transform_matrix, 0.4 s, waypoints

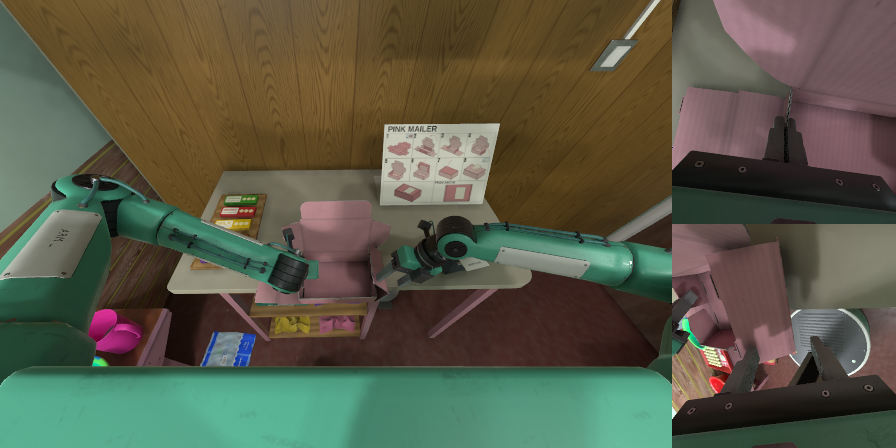R 404 -149 946, -3 48 -88, 3 -88 -48, 64. L 467 103 893, 51 1 -86, 2 -100 0, 2. Base. Head 0 50. Camera 131 -1 1505, 64 0 -77, 0 -100 0
right matrix: 0.999 0.030 -0.029 0.404 0.041 -0.878 0.478 -0.149 -0.011 -0.478 -0.878 0.946; gripper: 0.064
left matrix: 0.857 0.018 0.514 0.467 0.014 -1.000 0.011 0.103 0.514 -0.002 -0.858 0.893; gripper: 0.002
base: 0.000 0.000 0.000
head: 0.001 0.871

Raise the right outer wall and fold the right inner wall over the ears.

right matrix: 0.997 0.029 -0.078 0.403 0.063 -0.879 0.472 -0.113 -0.055 -0.475 -0.878 0.928; gripper: 0.063
left matrix: 0.867 0.011 0.499 0.467 0.009 -1.000 0.008 0.102 0.499 -0.002 -0.867 0.890; gripper: 0.000
